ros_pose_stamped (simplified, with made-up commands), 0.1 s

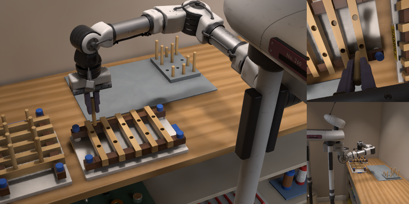R 526 422 138, 0 -1 -100, 1 100 -1, 11. Base. Camera -469 652 855, 76 -32 -57, -39 -92 0
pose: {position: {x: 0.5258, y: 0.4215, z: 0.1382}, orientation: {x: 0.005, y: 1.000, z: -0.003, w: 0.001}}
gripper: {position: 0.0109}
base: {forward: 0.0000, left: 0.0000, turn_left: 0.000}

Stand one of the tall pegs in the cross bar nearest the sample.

pose: {position: {x: 0.5180, y: 0.4332, z: 0.1282}, orientation: {x: 0.005, y: 1.000, z: -0.001, w: 0.002}}
gripper: {position: 0.0004}
